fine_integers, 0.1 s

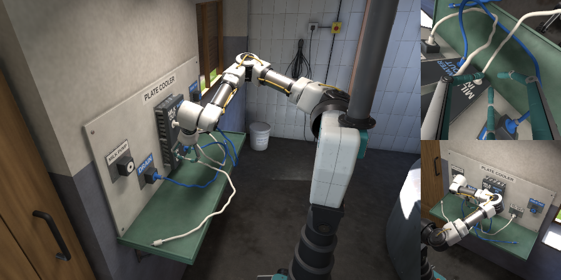R 568 -103 159, 29 -35 -89, -11 91 -39, 37, tips 0 -25 200, 21 12 200, -21 12 199. Base. Camera 99 709 782, 35 -79 -50, -92 -38 -4
56847,-10252,15873,-2404,28097,-5495,3689,0,-2518,19963,2141,1241,19953,-2126,1241,19922,0,0,0

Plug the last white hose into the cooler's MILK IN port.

55075,-3347,18643,-3849,28035,-4260,3849,0,-2780,19973,2152,1251,19922,-2182,1270,19979,-5,10,0
